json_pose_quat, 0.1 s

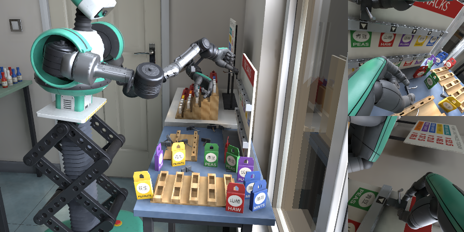R 638 203 305, 84 3 -54, -2 100 3, 6, tips 15 32 124, 16 62 125, 6 45 62, -10 43 56, -22 42 51. L 494 145 201, -19 -81 -55, -98 19 6, 8, tips 15 -30 124, 15 -64 126, 6 -43 74, -10 -40 66, -21 -39 59. Base. Camera 528 -1213 583, -11 94 -33, 99 11 0
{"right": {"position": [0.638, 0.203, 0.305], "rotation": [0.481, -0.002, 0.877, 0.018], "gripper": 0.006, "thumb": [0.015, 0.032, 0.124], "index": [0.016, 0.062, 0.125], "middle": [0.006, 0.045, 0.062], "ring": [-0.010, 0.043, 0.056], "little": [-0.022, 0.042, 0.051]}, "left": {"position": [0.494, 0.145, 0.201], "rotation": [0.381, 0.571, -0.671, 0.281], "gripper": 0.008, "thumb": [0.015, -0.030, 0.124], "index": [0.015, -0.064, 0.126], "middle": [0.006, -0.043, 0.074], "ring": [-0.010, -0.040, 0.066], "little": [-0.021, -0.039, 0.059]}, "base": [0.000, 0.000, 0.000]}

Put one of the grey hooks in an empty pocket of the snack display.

{"right": {"position": [0.639, 0.203, 0.305], "rotation": [0.481, -0.002, 0.877, 0.019], "gripper": 0.000, "thumb": [0.016, 0.045, 0.120], "index": [0.018, 0.050, 0.121], "ring": [-0.010, 0.043, 0.055]}, "left": {"thumb": [0.015, -0.031, 0.124], "index": [0.015, -0.064, 0.125], "middle": [0.006, -0.043, 0.075]}}
